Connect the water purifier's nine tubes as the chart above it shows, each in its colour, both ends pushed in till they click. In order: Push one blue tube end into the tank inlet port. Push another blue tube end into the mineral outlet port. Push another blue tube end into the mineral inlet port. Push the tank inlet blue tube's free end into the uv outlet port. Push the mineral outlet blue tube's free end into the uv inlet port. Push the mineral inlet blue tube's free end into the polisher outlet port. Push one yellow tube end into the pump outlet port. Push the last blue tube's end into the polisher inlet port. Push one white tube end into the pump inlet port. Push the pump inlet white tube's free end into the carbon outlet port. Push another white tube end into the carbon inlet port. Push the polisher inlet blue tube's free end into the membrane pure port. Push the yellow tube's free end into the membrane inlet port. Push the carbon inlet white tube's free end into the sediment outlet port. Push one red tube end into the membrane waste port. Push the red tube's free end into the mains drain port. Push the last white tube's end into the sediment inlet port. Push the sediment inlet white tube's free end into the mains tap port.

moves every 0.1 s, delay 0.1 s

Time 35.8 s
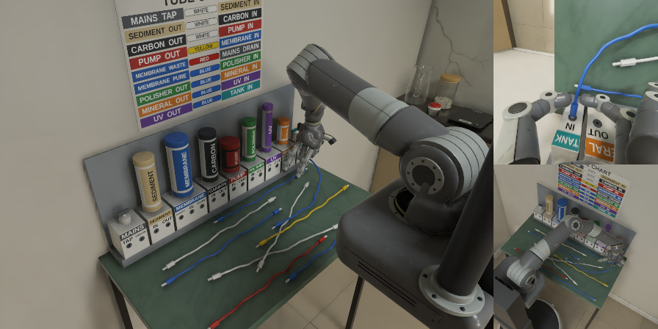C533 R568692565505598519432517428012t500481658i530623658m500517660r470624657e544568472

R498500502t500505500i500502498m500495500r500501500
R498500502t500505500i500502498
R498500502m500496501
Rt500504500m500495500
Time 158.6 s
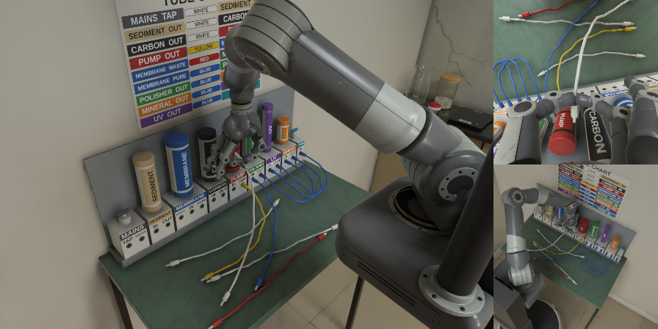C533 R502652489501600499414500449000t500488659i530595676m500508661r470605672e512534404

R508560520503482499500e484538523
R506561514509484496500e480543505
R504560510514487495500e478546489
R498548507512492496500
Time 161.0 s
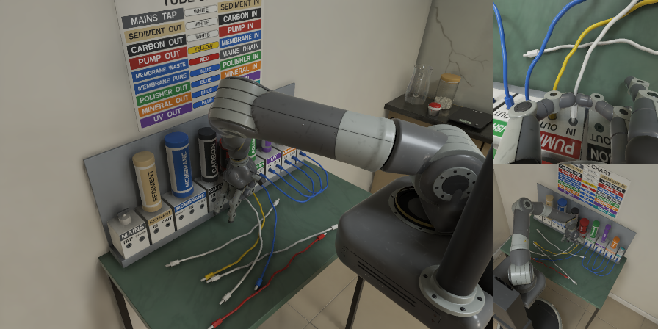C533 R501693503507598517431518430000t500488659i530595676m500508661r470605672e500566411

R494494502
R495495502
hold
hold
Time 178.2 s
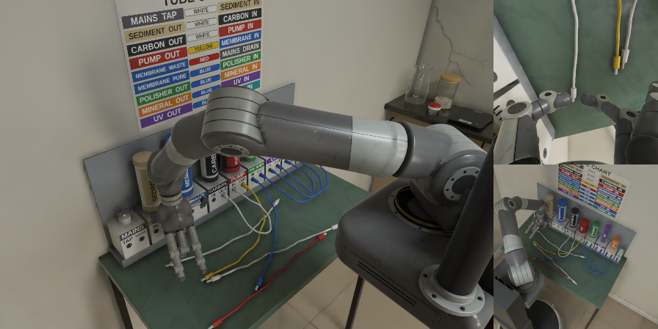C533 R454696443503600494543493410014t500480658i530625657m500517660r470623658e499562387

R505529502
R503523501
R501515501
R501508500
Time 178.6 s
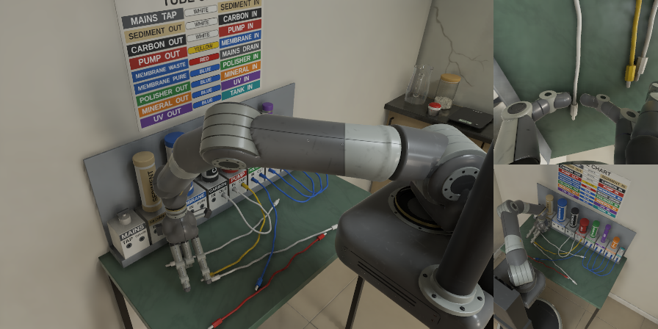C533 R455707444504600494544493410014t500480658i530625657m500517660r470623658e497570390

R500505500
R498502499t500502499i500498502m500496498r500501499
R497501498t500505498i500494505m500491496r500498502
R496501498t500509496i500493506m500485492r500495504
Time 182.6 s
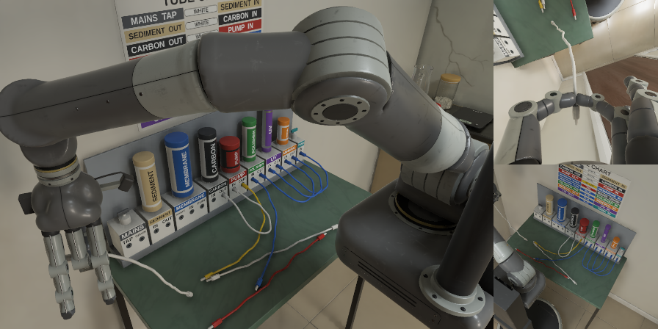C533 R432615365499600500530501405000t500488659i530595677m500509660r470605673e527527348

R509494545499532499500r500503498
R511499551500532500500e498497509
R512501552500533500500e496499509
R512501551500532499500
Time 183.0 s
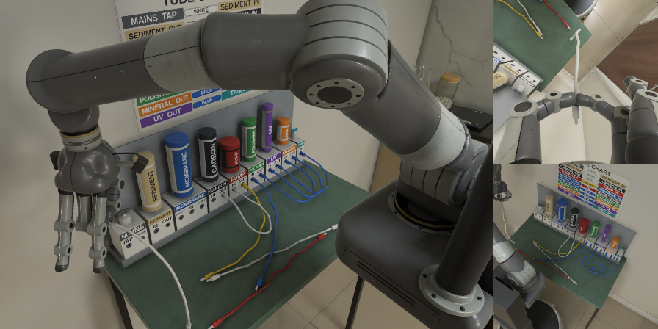C533 R436613385499600500481500402000t500488659i530595677m500509660r470605672e528524352

R512501553500532499500
R513502554500532500500
R519503556501530500500
R525506556501527500500
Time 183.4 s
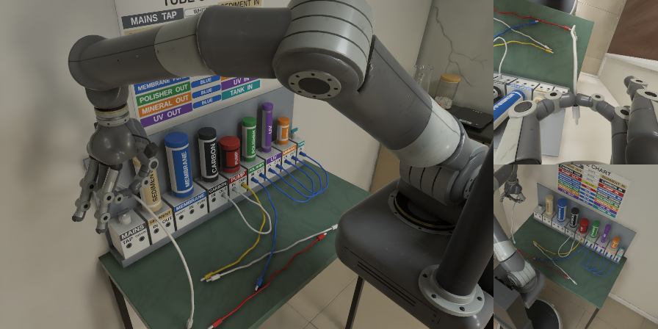C533 R443614411500600500432500426000t500488659i530595677m500509660r470605672e525523360

R531508554500522500500
R535509553500518500500
R537510552501516500500
R537511550501515500500
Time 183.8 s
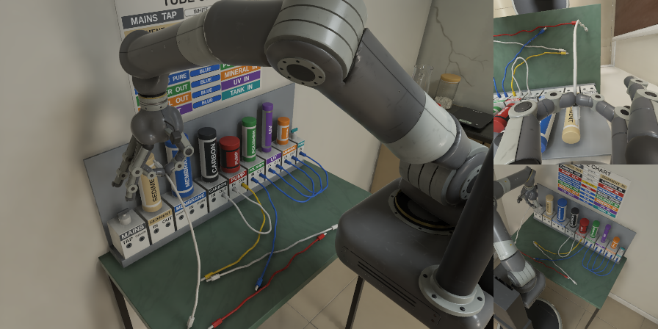C533 R456617432500600500415499448000t500488659i530595677m500509660r470605672e524522365

R537514550500513499500
R536518549500510499500
R533526546
R530535542501500500500
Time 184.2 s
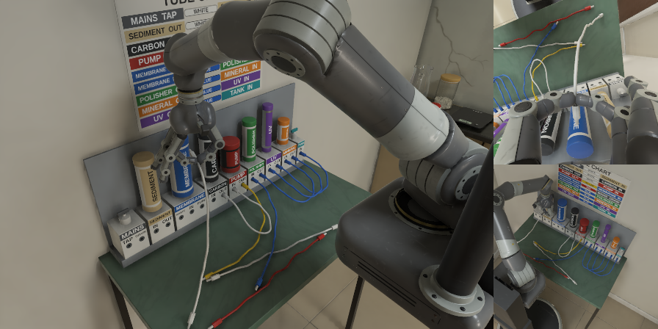C533 R474626457500600499407500464000t500488659i530595677m500509660r470605672e519523376

R526543537501495500500
R522548534501491500500e480524525
R518552530501487500500e479529526
R515555526501485500500e481530527
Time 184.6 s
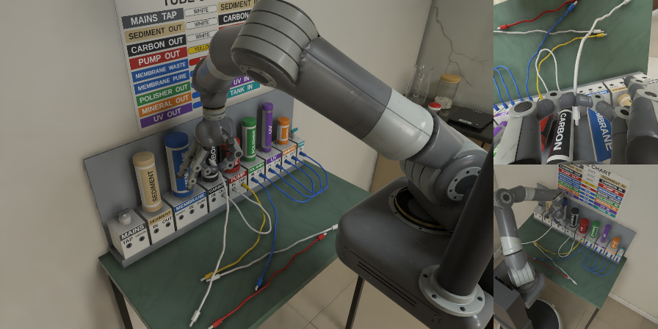C533 R483644470501600499411500455000t500488659i530595677m500509660r470605672e513530385

R511558522502483500500e482533524
R508560518504482499500e482537517
R506561514509485496500e481544501
R504559511513489495500e481549487
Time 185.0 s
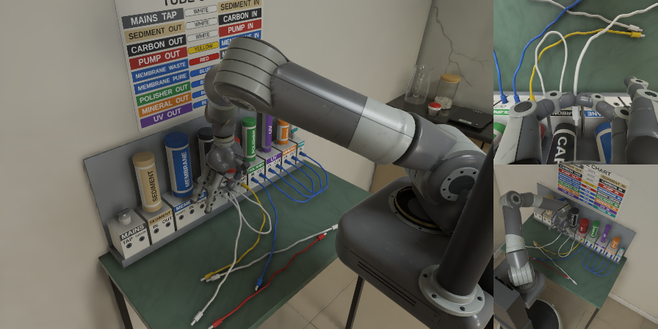C533 R488671480503600503425504434000t500488659i530595677m500509660r470605672e505545396

R499548509511493496500
R495533509507496498500
R494521508
R495512505
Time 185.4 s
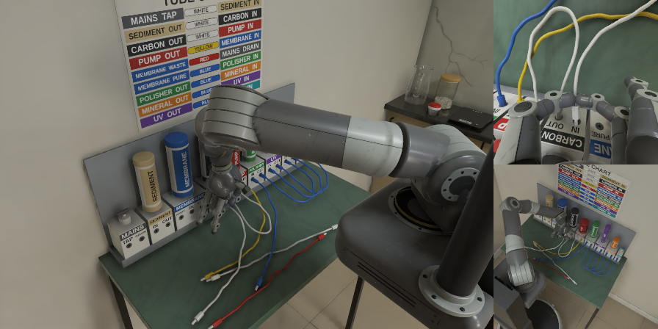C533 R488690485508598516431517429000t500488659i530595677m500509660r470605672e499563394

R496505502501500500500
hold
hold
R500499500500500501500
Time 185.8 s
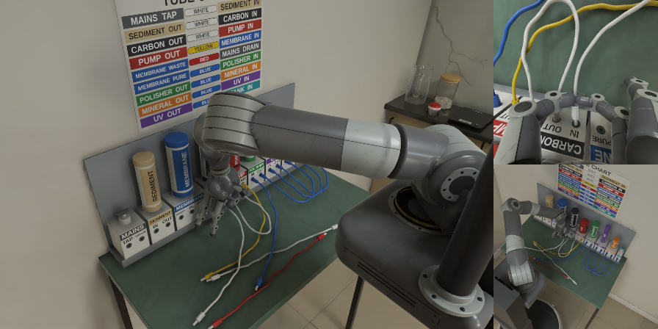C533 R487692486508598517431518429000t500488659i530595677m500509660r470605672e498567395

hold
hold
hold
R498504502
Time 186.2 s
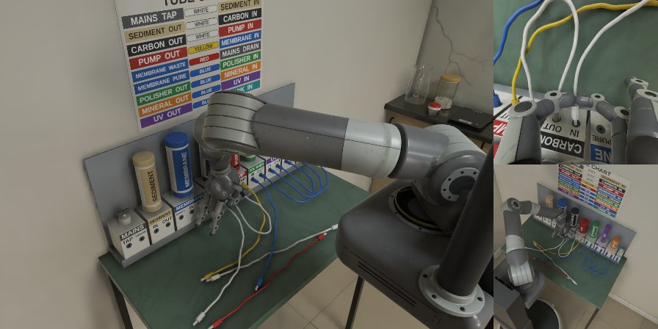C533 R487692486507598517431517429000t500488659i530595677m500509660r470605672e498566395

R496507504
R497506504
R497503503
R497502503
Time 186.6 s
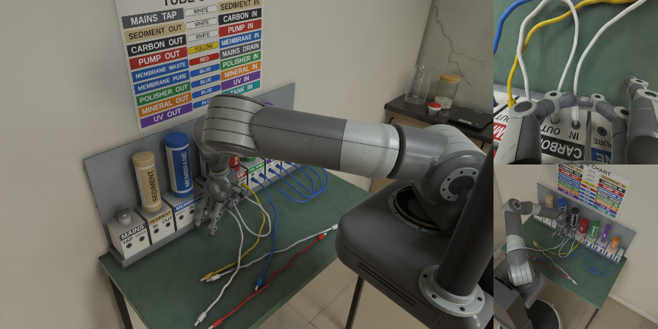C533 R485694487507598517431517430000t500488659i530595677m500509660r470605672e498569397

R497502503
R496500503
R495496502
R493493502
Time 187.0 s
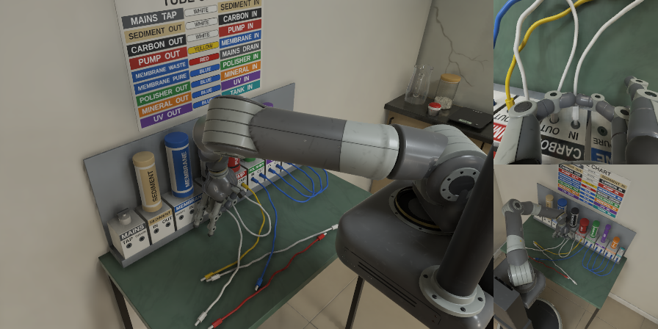C533 R484694488507598517431517430000t500488659i530595677m500509660r470605672e498569397

R492492501
R494494501
hold
hold
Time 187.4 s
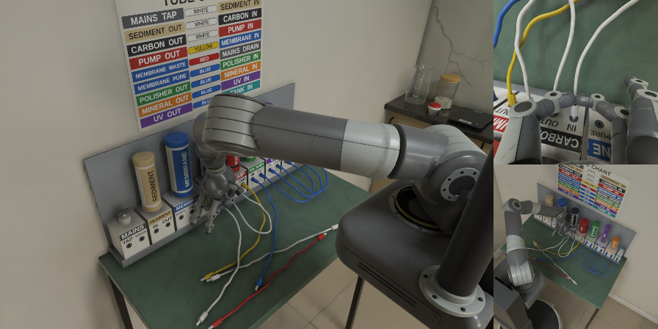C533 R483692487507598517431517429000t500488659i530595677m500509660r470605672e498568396

R497499502
hold
R496498503501499501500
R495497504502497502500
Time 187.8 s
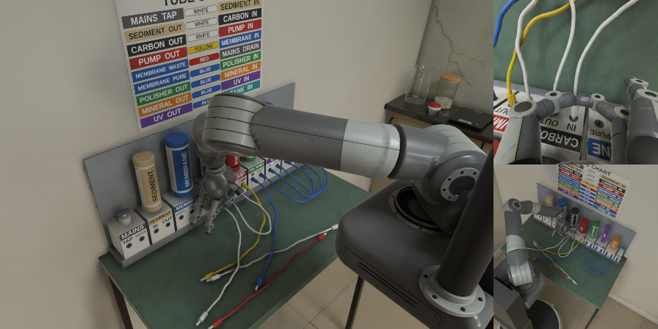C533 R483691488507598517431517429000t500488659i530595677m500509660r470605672e498568396

R494496505503496502500
R492496507503496503500
R491498508
R491498509501499502500
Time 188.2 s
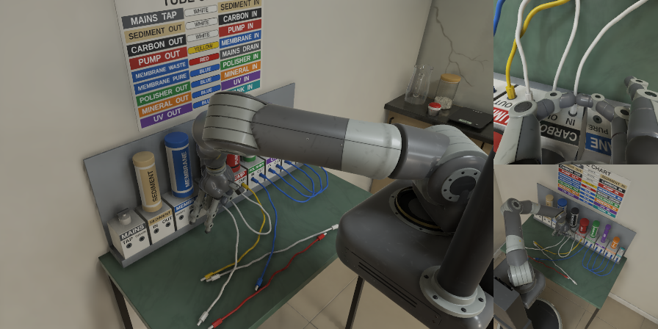C533 R481691489503598520435517426000t500488659i530595677m500509660r470605672e498567396

R493498507
hold
R495499505m500475482
R498500502
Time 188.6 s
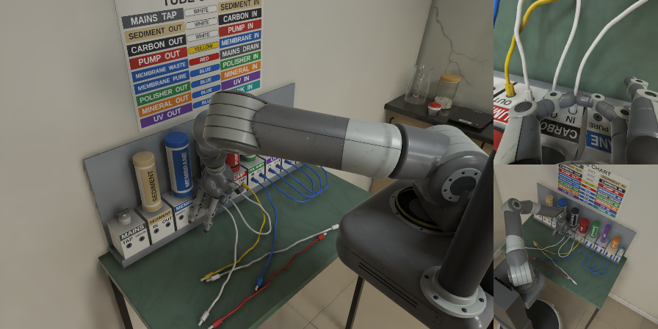C533 R481691489502598521435517426000t500488659i530595677m500509660r470605672e498567396

R499500500
R500500499
R500500500
hold
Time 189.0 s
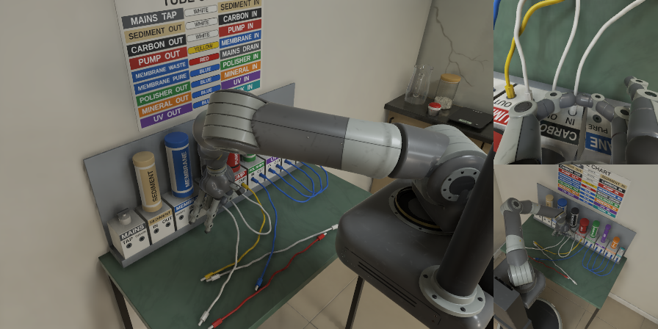C533 R481691488502598521435517426000t500488659i530595677m500509660r470605672e498566395

R500500501
hold
hold
Rr500504498
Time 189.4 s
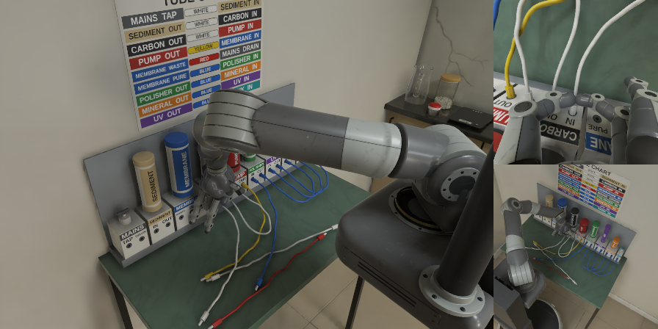C533 R481691488502598521435517426000t500488659i530595677m500509660r470605672e498566395

R500500500t500515489i500504498m500478485r500505496
R501500500t500505494i500515492m500490493r500506496
R501500499t500496498i500522487m500504499r500511492
R501500499t500493499i500518488m500508500r500512491
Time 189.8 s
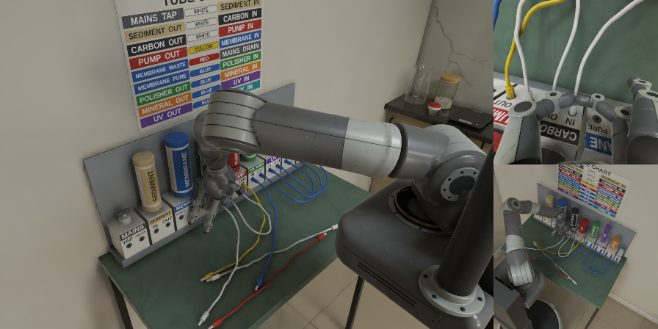C533 R481691488501598521435517426000t500487658i530608670m500510659r470613667e498566395

R502498498t500493500i500514489m500509501
R503495496i500511491m500506501
R508486488500498500500t500498500r500505496
R513479479499495500500r500505496
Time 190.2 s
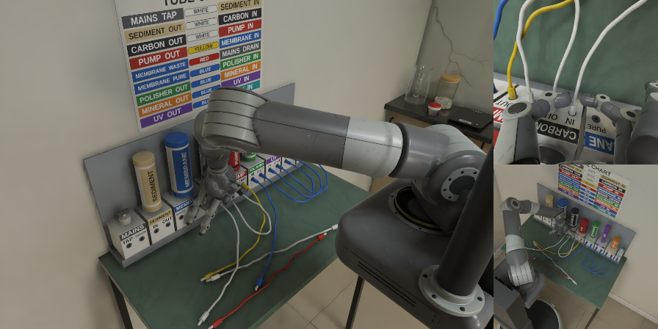C533 R483689487501598521435517426013t500481658i530623659m500517660r470620662e498565394

R517479469497486500500r500504496
R520485463495476500500e512465487
R519492464494471500500r500503497e512469494
R517498467494469500500m500499500e510477500
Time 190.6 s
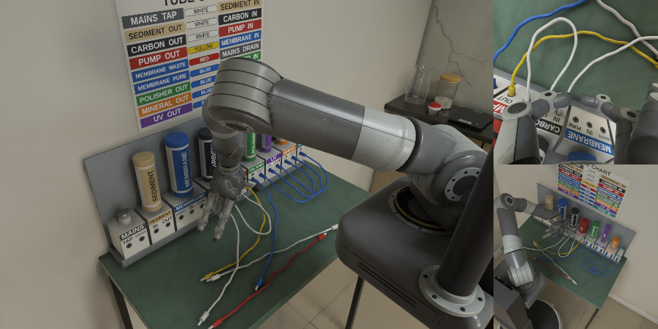C533 R490681472496599516457513410013t500481658i530625657m500517660r470621660e502551387

R516501469493469499500e507483502
R516502469493469498500r500505496e506487502
R515502469494469498500e505491499
R516503469494469497500r500502498e503495495
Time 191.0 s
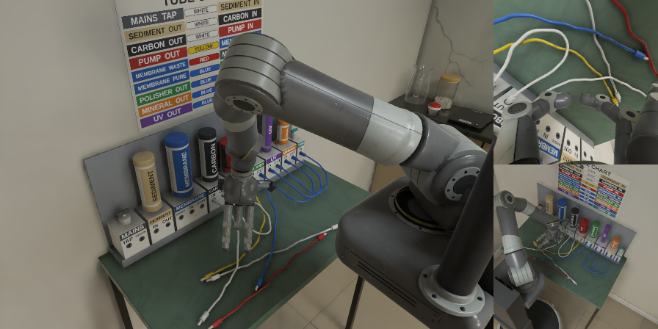C533 R497682458493600504504504400013t500481658i530625657m500517660r470624658e506542387

R515503468494469496500e502497492
R515504469495469496500e501499489
R515505469495469495500e500501486
R516505469496469494500e501502482
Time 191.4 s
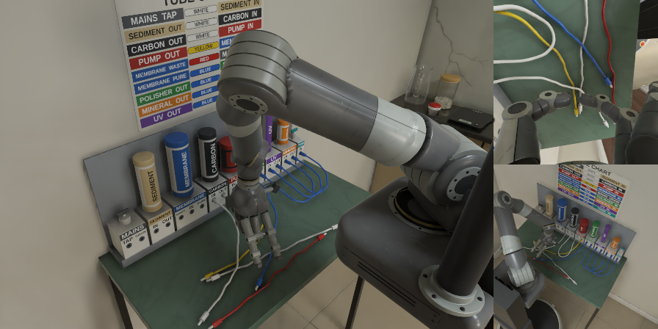C533 R504683444499600494550495414013t500481658i530625657m500517660r470625657e507540383

R516506469497469494500e501504477
R515506469497470494500e502505474
R512505474498475495500e502505476
R510504481499481496500e503504480
